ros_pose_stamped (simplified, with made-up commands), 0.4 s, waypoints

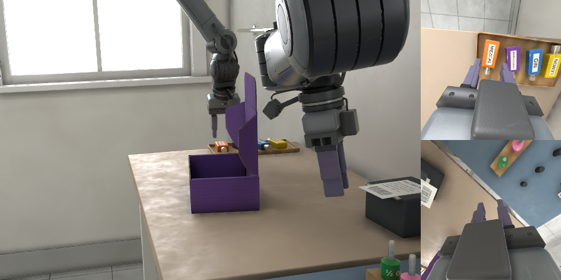R 209 -154 938, 14 -11 -98, -66 -75 -1, 30. L 288 656 866, 5 25 -97, 98 -18 0, 46. Base. Camera -196 -833 1182, 28 94 -21, 96 -29 -3
right_pose: {position: {x: 0.2087, y: -0.1537, z: 0.9377}, orientation: {x: 0.933, y: -0.349, z: 0.085, w: 0.028}}
right_gripper: {position: 0.0298}
left_pose: {position: {x: 0.2881, y: 0.6564, z: 0.8661}, orientation: {x: -0.763, y: -0.633, z: -0.100, w: 0.083}}
left_gripper: {position: 0.0456}
base: {forward: 0.0000, left: 0.0000, turn_left: 0.000}

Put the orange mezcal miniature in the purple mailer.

right_pose: {position: {x: 0.2086, y: -0.1534, z: 0.9376}, orientation: {x: 0.933, y: -0.349, z: 0.085, w: 0.028}}
left_pose: {position: {x: 0.2879, y: 0.6600, z: 0.8379}, orientation: {x: -0.766, y: -0.630, z: -0.101, w: 0.083}}
base: {forward: 0.0002, left: -0.0002, turn_left: 0.000}
